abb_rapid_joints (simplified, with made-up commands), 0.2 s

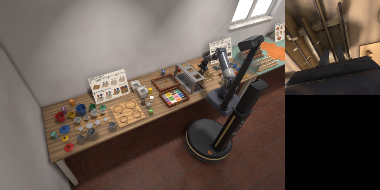R joints 20 76 54 0 50 66, 608 -202 35, -1 0 -100, 100 7 -1, 26. Torso joints 589. Base. Camera -680 1373 1510, 62 -32 -72, -45 -89 1
MoveAbsJ [20.1,76.3,54.1,-0.5,49.8,65.9], v10, fine, tool0;
g_MoveTo 25.9;
Set_torso [589.3];
Set_base [0.0,0.0,0.0];

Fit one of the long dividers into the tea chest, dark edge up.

MoveAbsJ [20.1,76.3,54.1,-0.5,49.9,66.0], v10, fine, tool0;
g_MoveTo 0.0;
Set_base [0.1,0.1,0.0];
